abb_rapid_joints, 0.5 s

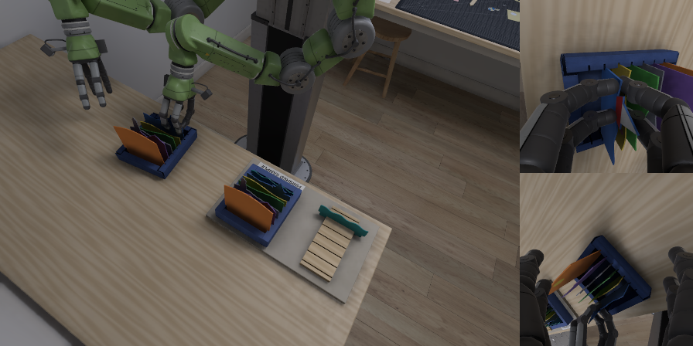R joints 24 -23 70 76 151 145 -119, 487 -257 979, 31 35 -89, -56 -68 -47, 126, tips 19 -74 147, 18 74 147, -18 74 147, -18 -74 147. L joints -54 -15 46 85 113 130 8, 391 -87 891, 38 4 -92, 91 14 38, 0, tips 18 17 147, 18 4 138, -18 5 138, -18 17 147. Torso joints 723. Base. Camera 811 417 1574, -50 -26 -82, -54 84 6
T_ROB_R: MoveAbsJ [24.0,-22.6,69.8,75.9,150.7,144.9,-118.7], vmax, fine, tool0;
T_ROB_R: g_MoveTo 126.1;
T_ROB_R: Set_thumb [18.9,-74.2,147.1];
T_ROB_R: Set_index [18.4,73.6,146.9];
T_ROB_R: Set_middle [-18.4,74.4,146.9];
T_ROB_R: Set_ring [-18.4,-74.0,146.6];
T_ROB_L: MoveAbsJ [-53.9,-14.8,45.8,85.4,112.8,130.5,8.2], vmax, fine, tool0;
T_ROB_L: g_MoveTo 0.0;
T_ROB_L: Set_thumb [18.4,16.8,146.6];
T_ROB_L: Set_index [18.4,4.5,138.0];
T_ROB_L: Set_middle [-18.4,4.6,138.1];
T_ROB_L: Set_ring [-18.4,17.1,147.3];
Set_torso [722.8];
Set_base [0.0,0.0,0.0];

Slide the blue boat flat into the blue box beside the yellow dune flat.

T_ROB_R: MoveAbsJ [24.0,-22.5,69.7,75.8,150.8,144.9,-118.7], vmax, fine, tool0;
T_ROB_R: Set_thumb [18.8,-74.1,147.2];
T_ROB_R: Set_index [18.4,73.6,147.1];
T_ROB_R: Set_middle [-18.4,74.3,146.9];
T_ROB_R: Set_ring [-18.4,-74.6,146.9];
T_ROB_L: MoveAbsJ [-53.8,-14.5,44.4,85.6,114.0,128.7,9.6], vmax, fine, tool0;
T_ROB_L: Set_thumb [18.4,11.2,144.8];
T_ROB_L: Set_index [18.4,9.0,135.2];
T_ROB_L: Set_middle [-18.4,8.1,136.3];
T_ROB_L: Set_ring [-18.4,11.5,145.5];
Set_base [-0.1,0.0,0.0];
